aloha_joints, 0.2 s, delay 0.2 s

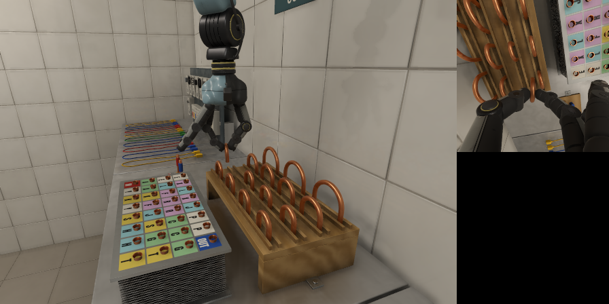R joints 12 68 16 96 -44 23 -128, 722 1 181, 1 -1 -100, -96 29 -1, 6, tips 0 -16 176, 30 114 166, 0 13 178, -30 114 166. Torso joints 931. Camera 511 -628 382, 31 89 -32, 94 -33 -2
[0.214, 1.186, 0.286, 1.668, -0.765, 0.394, -2.228, 0.04, 0.000, -0.016, 0.176, 0.030, 0.114, 0.166, 0.000, 0.013, 0.178, -0.030, 0.114, 0.166, 0.931]

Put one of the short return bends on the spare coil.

[0.148, 1.140, 0.195, 1.758, -0.666, 0.301, -1.969, 0.00, 0.000, -0.015, 0.175, 0.030, 0.120, 0.161, 0.000, 0.009, 0.177, -0.030, 0.120, 0.161, 0.931]
